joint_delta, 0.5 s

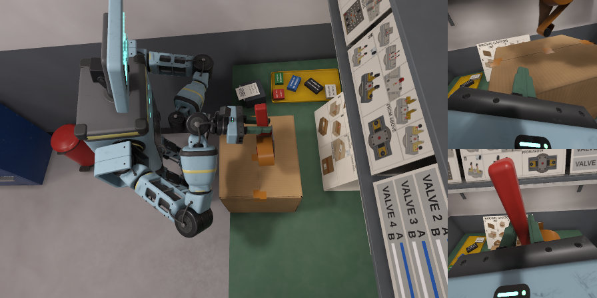R joints 104 50 -53 121 36 -93 49, 530 -279 1406, 97 -15 -20, -12 -98 16, 22. L joints 86 -3 -92 119 -9 -101 64, 396 -144 1165, 93 -36 -10, -37 -86 -35, 0. Torso joints 503. Base. Camera 440 -678 2171, -6 41 -91, 98 -15 -13

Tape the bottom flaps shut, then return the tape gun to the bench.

R402710608485632695523478 L495502491498492503506500
